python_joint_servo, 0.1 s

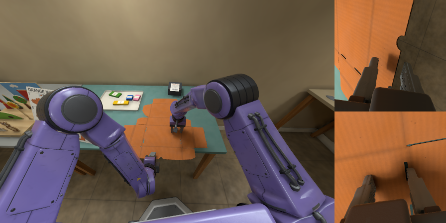R joints 124 -13 8 86 12 -43 34, 537 -121 15, 1 0 -100, -15 -99 0, 51. L joints 123 -12 36 134 -123 -76 90, 374 40 16, 70 -11 -71, -70 11 -71, 37. Torso joints 681. Base. Camera 128 -9 638, 69 -8 -72, -12 -99 0
right.servo_j([2.172, -0.229, 0.137, 1.505, 0.214, -0.749, 0.599])
right.gripper.move(0.051)
left.servo_j([2.147, -0.206, 0.635, 2.347, -2.154, -1.321, 1.578])
left.gripper.move(0.037)
torso.move(0.681)
base.move(0.000, 0.000, 0.000)

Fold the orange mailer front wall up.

right.servo_j([2.161, -0.229, 0.136, 1.504, 0.212, -0.741, 0.595])
left.servo_j([2.100, -0.151, 0.625, 2.306, -2.178, -1.319, 1.510])
left.gripper.move(0.031)
